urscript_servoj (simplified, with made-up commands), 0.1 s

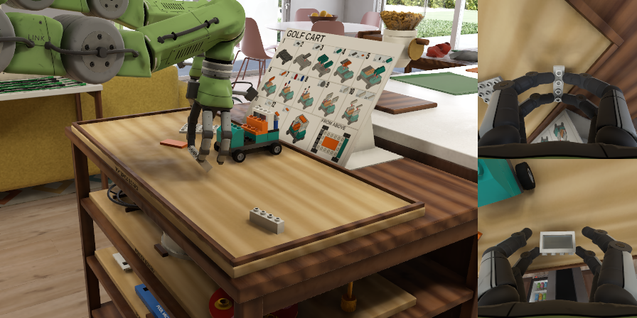R joints -16 -14 82 33 131 139 -114, 462 -69 69, -15 3 -99, -21 -98 0, 78, tips 19 -47 147, 18 47 147, -18 37 147, -18 -37 148. L joints 11 49 19 18 148 104 -13, 672 315 45, 0 0 -100, 85 52 0, 10, tips 18 14 131, 18 -12 130, -18 -12 131, -18 14 131. Torso joints 765. Base. Camera -14 -950 404, 50 80 -34, 85 -53 1
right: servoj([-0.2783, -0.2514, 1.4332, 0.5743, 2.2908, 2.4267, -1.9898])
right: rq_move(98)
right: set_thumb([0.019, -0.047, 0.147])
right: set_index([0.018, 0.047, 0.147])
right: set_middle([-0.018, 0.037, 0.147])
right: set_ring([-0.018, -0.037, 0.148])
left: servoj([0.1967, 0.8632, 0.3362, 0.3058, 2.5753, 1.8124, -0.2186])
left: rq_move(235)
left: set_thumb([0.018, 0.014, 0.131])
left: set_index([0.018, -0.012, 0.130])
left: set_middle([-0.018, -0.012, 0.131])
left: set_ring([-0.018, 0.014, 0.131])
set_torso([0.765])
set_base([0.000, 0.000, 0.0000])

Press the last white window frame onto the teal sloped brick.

right: servoj([-0.1882, -0.0015, 1.3430, 0.2786, 2.2769, 2.6068, -2.1142])
right: set_middle([-0.018, 0.021, 0.145])
right: set_ring([-0.018, -0.021, 0.145])
left: servoj([0.1968, 0.8651, 0.3347, 0.3044, 2.5753, 1.8133, -0.2194])
left: rq_move(255)
left: set_thumb([0.018, 0.004, 0.125])
left: set_index([0.018, 0.002, 0.121])
left: set_middle([-0.018, 0.003, 0.122])
left: set_ring([-0.018, -0.001, 0.122])
set_base([0.000, 0.000, 0.0001])
